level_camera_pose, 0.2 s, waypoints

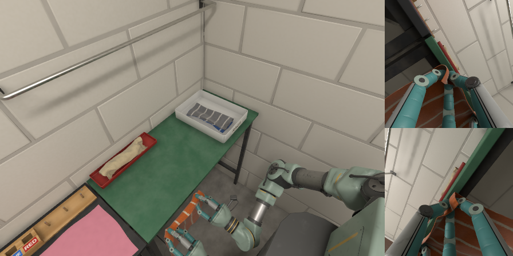R 1 817 390, -77 -20 60, -15 98 13, 1, tips 0 -3 148, 9 7 148, -8 8 148. L -103 821 257, -77 -20 61, 16 -98 -12, 1, tips 0 4 148, 9 -6 148, -8 -5 148. Base. Camera 1625, -2 72 70, 100 3 0
R500704347423480560485598513001t500500500i500500500m500500500 L474705314423480561516402488001t500500500i500500500m500500500 B500500500

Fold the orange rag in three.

R500698347422488561491599508016t500519488i477484483m522485484 L474699314422488561510401492018t500480488i477515484m522513483
